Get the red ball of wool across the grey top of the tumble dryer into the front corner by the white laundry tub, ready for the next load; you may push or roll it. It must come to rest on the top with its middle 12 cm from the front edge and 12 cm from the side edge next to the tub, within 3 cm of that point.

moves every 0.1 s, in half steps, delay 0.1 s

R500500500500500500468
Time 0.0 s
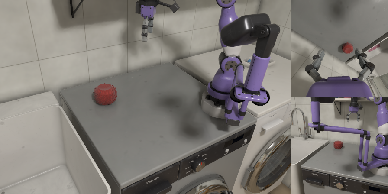C534 R508586473500600500478500402082

R498502499501502503500
R498504496501502505500
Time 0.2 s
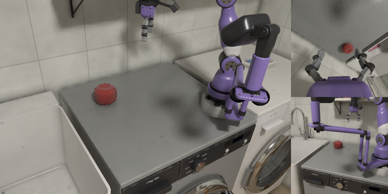C534 R508586473500600500478500402082

R497506494501504510500
R493512492502510517500
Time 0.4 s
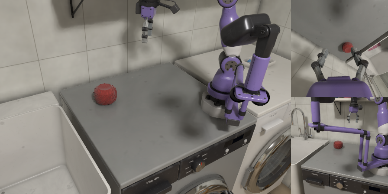C534 R508587472497600501477500403055

R488518489500514523500
R482524487500516528500
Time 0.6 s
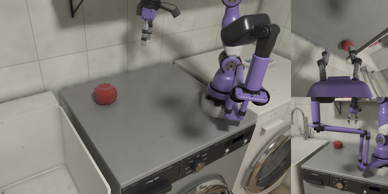C534 R507588471489599501473498404050

R475528488497520529500
R471530490495522529500
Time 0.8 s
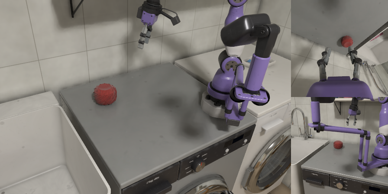C534 R505591470479598502466495406050

R466534494491522527500
R460540502489524524500
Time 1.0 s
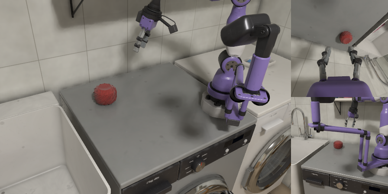C534 R501595469469595503459489409050

R452542507486526520500
R445544512483526518500
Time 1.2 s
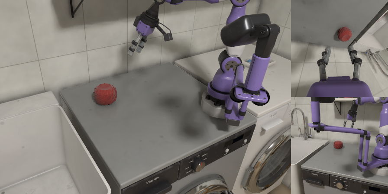C534 R496600470461592502452481414050

R441548519480526514500
R438548524479528509500
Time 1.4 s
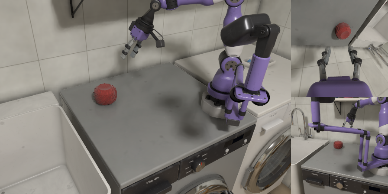C534 R490605471456590500445473421050

R434548527476528505500
R433548528476528502500
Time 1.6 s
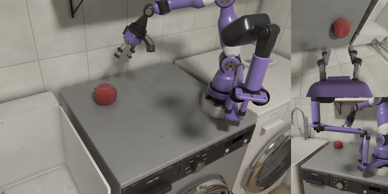C534 R483610474453588497438465430050

R435546532478528499500
R437544533479526497500
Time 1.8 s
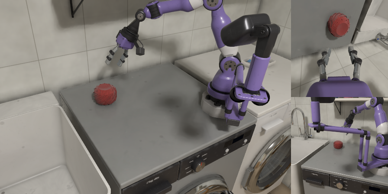C534 R476616477453588494431459441050

R446540529479522497500
R459532523483520497500
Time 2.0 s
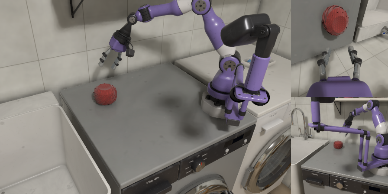C534 R469620481454588491425456451050

R472522516489514498500
R484512512494508499500
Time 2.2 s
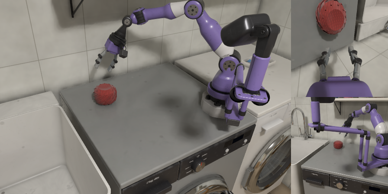C534 R465624483454588489421454459050

R492506507
hold
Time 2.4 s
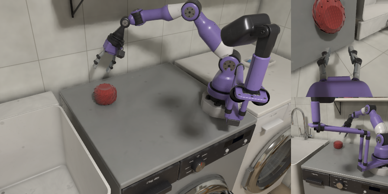C534 R464624484455588489420454461050

hold
hold
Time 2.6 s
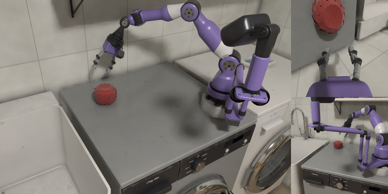C534 R463625484454588489420454461050

R498506499
R498516496
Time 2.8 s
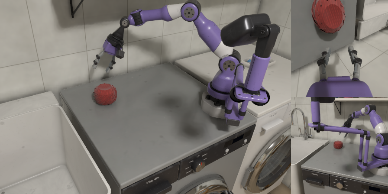C534 R463625484454588489420454461050

R497530494499500502500
R497544494
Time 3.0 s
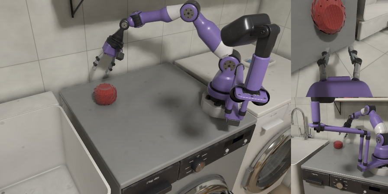C534 R463627483454588489420454461050

R495556493
R497560489
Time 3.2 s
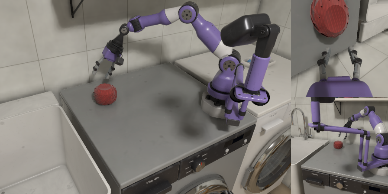C534 R463633483454588488421453462050

R505552480
R512538470500498500500
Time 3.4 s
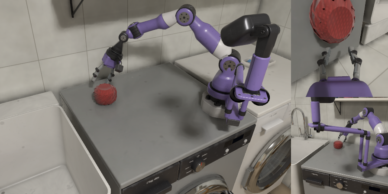C534 R462640481454588488420453462050

R515520465
R517508462498498499500
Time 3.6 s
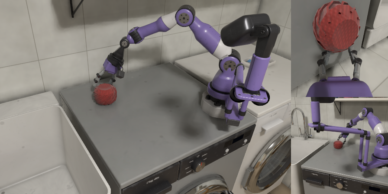C534 R464643477454588488421453461050

R520502456497496498500
R523500451495496497500
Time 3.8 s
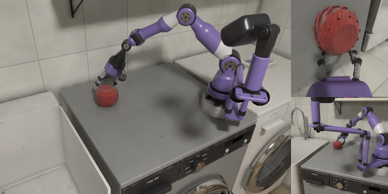C534 R466644473454588487421453461050

R527500444493496496500
R530502439493494496500
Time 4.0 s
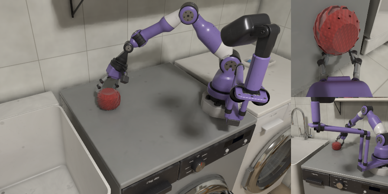C534 R469644467455588484421453460050

R533502434494494494500
R535500430492494493500
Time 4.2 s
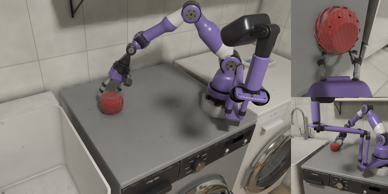C534 R472644460457588481421453460050

R535500430491494495500
R535500430492494493500
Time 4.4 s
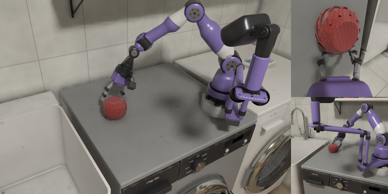C534 R476644452459589478421454459050

R537500431492494493500
R537500431492494493500
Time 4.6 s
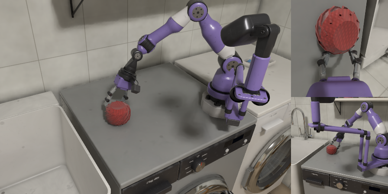C534 R480644444462589475421455459050

R537500431492494493500
R537500431492494493500
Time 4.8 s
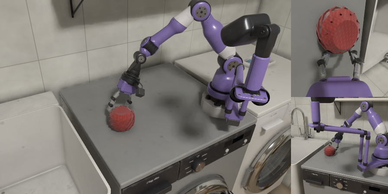C534 R484644437464589472421455459050

R536500433492494493500
R534500437493494492500
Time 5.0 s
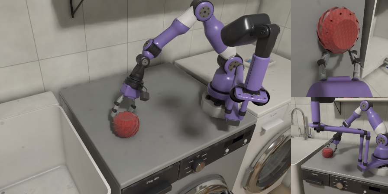C534 R488644429467589469421456458050

R529500445495496493500
R522500457496498495500
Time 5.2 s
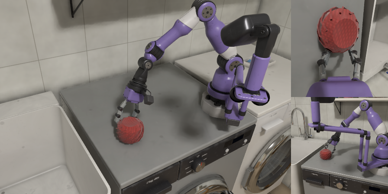C534 R492644422470589466420458457050

R514500471497498498500
R509500484497498498500
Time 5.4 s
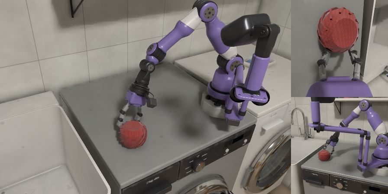C534 R494644418472589465420458458050

R504500493
hold
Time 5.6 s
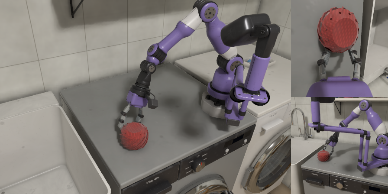C534 R495644417472589464420458458050

hold
R494496510500500500532
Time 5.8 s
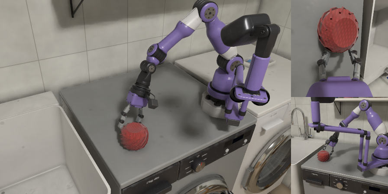C534 R495644416473589464420458458050

R488488521
R481470533
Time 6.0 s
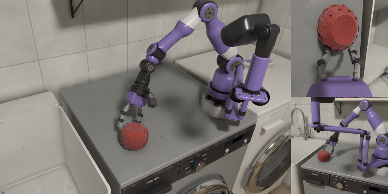C534 R494643418473589464420458458050

R477450544
R475432543
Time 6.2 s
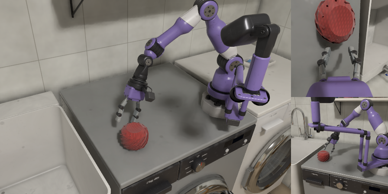C534 R492639422473589464420458458051

R478420538
R484422528
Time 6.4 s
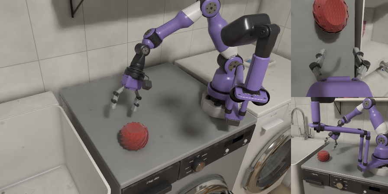C534 R489631427473589464420458457081

R489436519
R494458510
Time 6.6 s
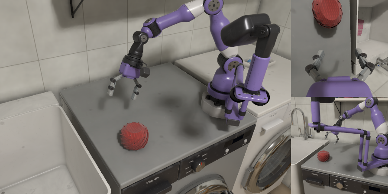C534 R488622430472589464420458457082

R498476503
R497490501
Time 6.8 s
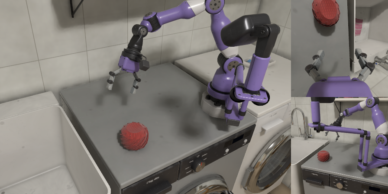C534 R487618431473589464420458457082

hold
hold
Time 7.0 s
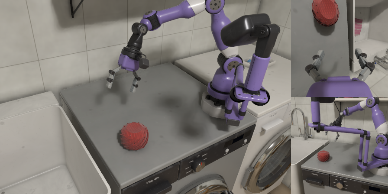C534 R487618431473589464420458457082

hold
hold
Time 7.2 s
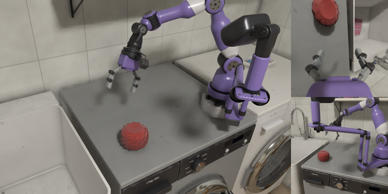C534 R487618431473589464420458457082

hold
hold
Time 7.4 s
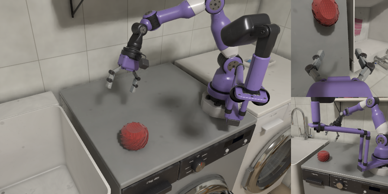C534 R487618431473589464420458457082

hold
hold
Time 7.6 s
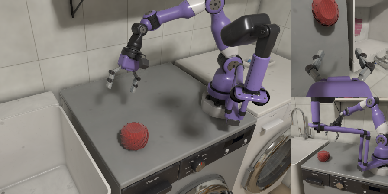C534 R487618431473589464420458457082

hold
hold
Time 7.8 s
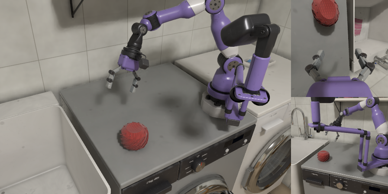C534 R487618431473589464420458457082

hold
hold
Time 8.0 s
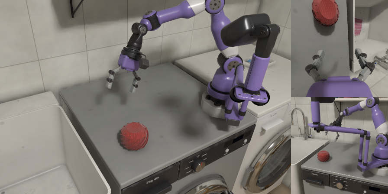C534 R487618431473589464420458457082

hold
hold
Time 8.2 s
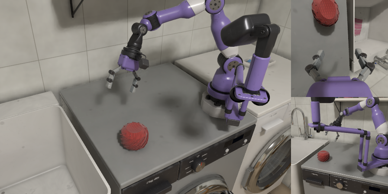C534 R487618431473589464420458457082

hold
hold
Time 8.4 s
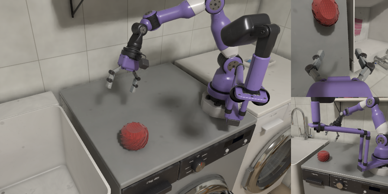C534 R487618431473589464420458457082

done
